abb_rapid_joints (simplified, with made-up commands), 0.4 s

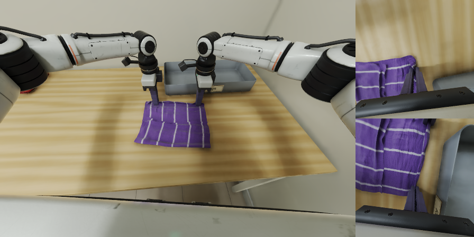R joints 93 12 -101 61 97 -82 -44, 568 -74 14, 0 0 -100, 100 6 0, 2. L joints 95 21 -104 68 99 -80 -41, 565 133 14, 0 0 -100, 100 5 0, 8. Torso joints 276. Base. Head 3 53. Camera 144 4 437, 60 3 -80, 5 -100 0
T_ROB_R: MoveAbsJ [92.6,11.8,-100.8,61.4,97.2,-82.3,-44.3], v10, fine, tool0;
T_ROB_R: g_MoveTo 2.3;
T_ROB_L: MoveAbsJ [94.9,20.8,-104.2,68.0,99.3,-80.2,-41.1], v10, fine, tool0;
T_ROB_L: g_MoveTo 7.9;
Set_torso [275.6];
Set_base [0.0,0.0,0.0];
Set_head [3.0,52.7];

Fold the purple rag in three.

T_ROB_R: MoveAbsJ [94.6,13.4,-99.8,64.9,97.4,-83.8,-42.4], v60, fine, tool0;
T_ROB_R: g_MoveTo 0.0;
T_ROB_L: MoveAbsJ [97.0,22.2,-103.2,71.3,99.5,-81.8,-39.2], v60, fine, tool0;
T_ROB_L: g_MoveTo 6.7;
Set_base [0.1,0.0,0.0];
Set_head [3.0,52.6];
